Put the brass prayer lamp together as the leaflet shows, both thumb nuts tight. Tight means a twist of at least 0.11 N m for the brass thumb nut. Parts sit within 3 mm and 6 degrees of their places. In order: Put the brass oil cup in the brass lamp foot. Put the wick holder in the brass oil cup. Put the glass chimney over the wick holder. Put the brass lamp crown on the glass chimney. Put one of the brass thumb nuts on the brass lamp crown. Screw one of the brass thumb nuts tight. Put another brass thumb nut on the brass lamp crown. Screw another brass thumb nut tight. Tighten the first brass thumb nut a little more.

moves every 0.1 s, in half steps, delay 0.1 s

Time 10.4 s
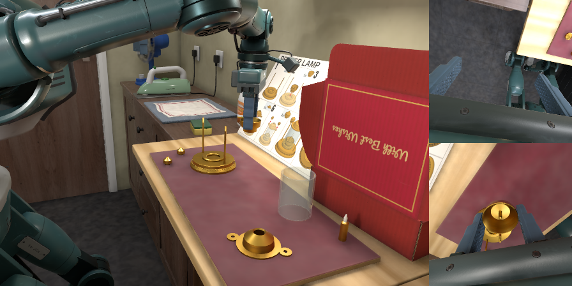C519 R520555441501600499471500404048e496493371 L443524523500600500536500407110e379501549

R455476535500538500500
R453484535500538500500
R455490537500538500500
R455498537500538500500
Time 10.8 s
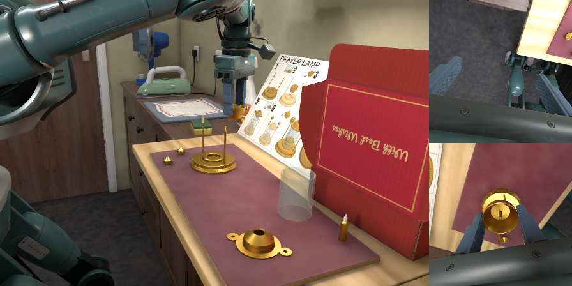C519 R511550448501600499446500416048e494488376 L443524523500600500536500407110e379501549

R457506539500536500500e489488532
R464512532502532500500e490490530
R475516522502524500500
R485512510500516500500
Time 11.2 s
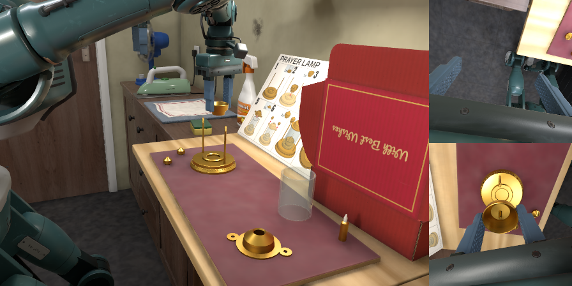C519 R502551456501600499426500432048e492486382 L443524523500600500536500407110e379501549

hold
R500502500
hold
hold
R500516500
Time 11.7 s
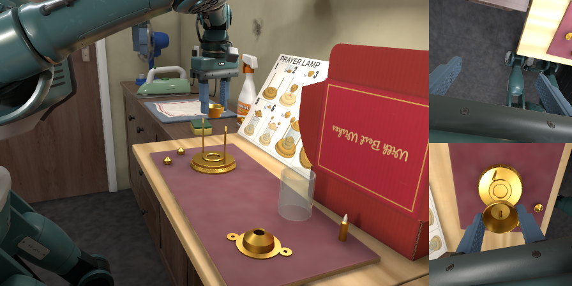C519 R500552457501600499422500438048e492486384 L443524523500600500536500407110e379501549

R500536500500502502500
R500556500
R500568500
R498574500502500500500
